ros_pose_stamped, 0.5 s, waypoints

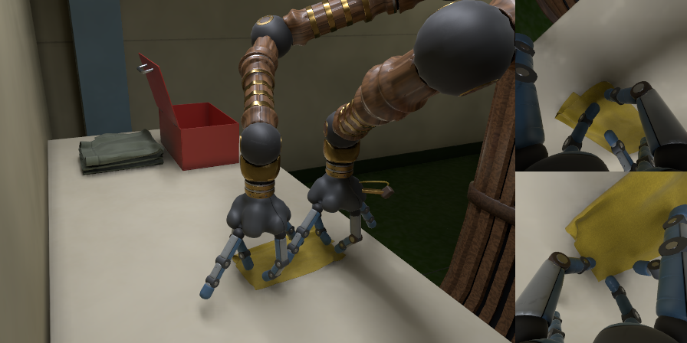R 626 -130 28, 0 0 -100, -36 93 0, 33, tips 0 -27 178, 138 0 164, 0 25 177, -144 0 160. L 423 -152 30, 0 0 -100, -19 98 0, 18, tips 0 21 175, 138 0 164, 0 -17 173, -139 0 164. Base. Camera 965 577 575, -39 -84 -38, -91 42 2
right_pose: {position: {x: 0.6262, y: -0.1300, z: 0.0283}, orientation: {x: 0.183, y: -0.983, z: -0.002, w: 0.001}}
right_gripper: {position: 0.0327}
right_thumb: {thumb_x: 0.0000, thumb_y: -0.0273, thumb_z: 0.1778}
right_index: {index_x: 0.1384, index_y: 0.0000, index_z: 0.1641}
right_middle: {middle_x: -0.0001, middle_y: 0.0250, middle_z: 0.1768}
right_ring: {ring_x: -0.1437, ring_y: 0.0001, ring_z: 0.1597}
left_pose: {position: {x: 0.4227, y: -0.1522, z: 0.0297}, orientation: {x: 0.098, y: -0.995, z: -0.001, w: 0.000}}
left_gripper: {position: 0.0184}
left_thumb: {thumb_x: 0.0000, thumb_y: 0.0213, thumb_z: 0.1745}
left_index: {index_x: 0.1379, index_y: 0.0000, index_z: 0.1642}
left_middle: {middle_x: 0.0000, middle_y: -0.0167, middle_z: 0.1725}
left_ring: {ring_x: -0.1389, ring_y: 0.0000, ring_z: 0.1637}
base: {forward: 0.0000, left: 0.0000, turn_left: 0.000}

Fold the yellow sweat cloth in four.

right_pose: {position: {x: 0.6260, y: -0.1296, z: 0.0166}, orientation: {x: 0.183, y: -0.983, z: -0.002, w: 0.000}}
right_gripper: {position: 0.0402}
right_thumb: {thumb_x: 0.0000, thumb_y: -0.0300, thumb_z: 0.1791}
right_index: {index_x: 0.1468, index_y: 0.0000, index_z: 0.1566}
right_middle: {middle_x: -0.0001, middle_y: 0.0301, middle_z: 0.1787}
right_ring: {ring_x: -0.1462, ring_y: 0.0001, ring_z: 0.1574}
left_pose: {position: {x: 0.4233, y: -0.1523, z: 0.0182}, orientation: {x: 0.097, y: -0.995, z: -0.001, w: 0.000}}
left_gripper: {position: 0.0400}
left_thumb: {thumb_x: 0.0000, thumb_y: 0.0297, thumb_z: 0.1782}
left_index: {index_x: 0.1461, index_y: 0.0000, index_z: 0.1571}
left_middle: {middle_x: 0.0000, middle_y: -0.0298, middle_z: 0.1786}
left_ring: {ring_x: -0.1463, ring_y: 0.0000, ring_z: 0.1579}
base: {forward: 0.0000, left: -0.0001, turn_left: 0.000}
